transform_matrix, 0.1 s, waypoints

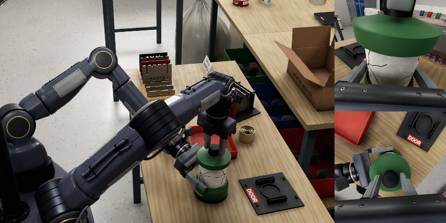R 556 -179 1026, 0 0 -100, 27 -96 0, 44. L 557 -183 905, 29 -91 -30, -95 -31 1, 101. Base. Camera -139 -1038 1920, 43 70 -57, 86 -52 1
right matrix: 0.963 0.269 0.002 0.556 0.269 -0.963 -0.003 -0.179 0.001 0.004 -1.000 1.026; gripper: 0.044
left matrix: 0.097 -0.951 0.294 0.557 -0.281 -0.310 -0.908 -0.183 0.955 0.006 -0.298 0.905; gripper: 0.101
base: 0.000 0.000 0.000

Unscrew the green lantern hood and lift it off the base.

right matrix: 1.000 -0.029 0.000 0.556 -0.029 -1.000 -0.003 -0.179 0.000 0.003 -1.000 1.025
left matrix: 0.096 -0.952 0.289 0.557 -0.284 -0.305 -0.909 -0.183 0.954 0.005 -0.300 0.905; gripper: 0.097
